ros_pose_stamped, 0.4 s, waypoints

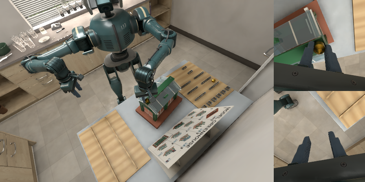R 371 -330 1092, 0 0 -100, 96 -27 0, 40. L 556 16 1033, 0 0 -100, -25 -97 0, 24. Base. Camera 907 -94 1641, -58 11 -81, 36 93 -13
right_pose: {position: {x: 0.3706, y: -0.3296, z: 1.0920}, orientation: {x: 0.798, y: 0.603, z: 0.000, w: 0.001}}
right_gripper: {position: 0.0401}
left_pose: {position: {x: 0.5557, y: 0.0163, z: 1.0327}, orientation: {x: 0.992, y: -0.123, z: -0.002, w: 0.000}}
left_gripper: {position: 0.0243}
base: {forward: 0.0000, left: 0.0000, turn_left: 0.000}

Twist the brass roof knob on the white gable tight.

right_pose: {position: {x: 0.3706, y: -0.3296, z: 1.0920}, orientation: {x: 0.798, y: 0.603, z: 0.001, w: 0.001}}
left_pose: {position: {x: 0.5555, y: 0.0164, z: 1.0326}, orientation: {x: 0.992, y: -0.123, z: -0.002, w: 0.000}}
left_gripper: {position: 0.0383}
base: {forward: 0.0000, left: -0.0002, turn_left: 0.000}
